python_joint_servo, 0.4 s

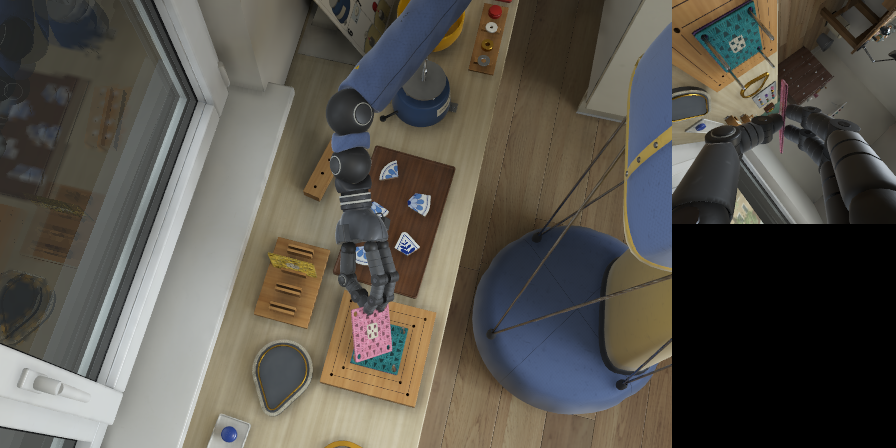R joints 41 25 -71 97 -44 13 -10, 559 242 200, -26 90 -35, -73 5 68, 0, tips 0 -12 176, 15 10 178, -15 10 178. Torso joints 914. Camera 506 577 1625, 9 -32 -94, -99 -15 -5
arm.servo_j([0.724, 0.441, -1.243, 1.687, -0.775, 0.219, -0.183])
arm.gripper.move(0.000)
arm.move_thumb(0.000, -0.012, 0.176)
arm.move_index(0.015, 0.010, 0.178)
arm.move_middle(-0.015, 0.010, 0.178)
torso.move(0.914)

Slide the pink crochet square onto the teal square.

arm.servo_j([0.471, 0.464, -1.113, 1.732, -0.613, 0.171, 0.126])
arm.move_thumb(0.000, -0.004, 0.173)
arm.move_index(0.015, 0.004, 0.175)
arm.move_middle(-0.015, 0.004, 0.175)
